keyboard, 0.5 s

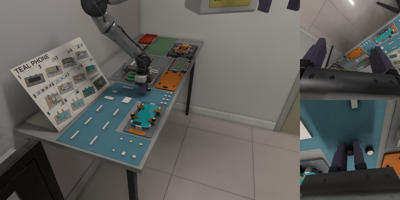R -37 586 958, 0 100 0, 34 0 94, 17. L 384 122 674, 0 100 0, -97 0 -24, 94. Base. Camera 1413, 0 56 83, 100 0 0

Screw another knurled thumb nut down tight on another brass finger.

R> d30 r43 s77 q29 x6
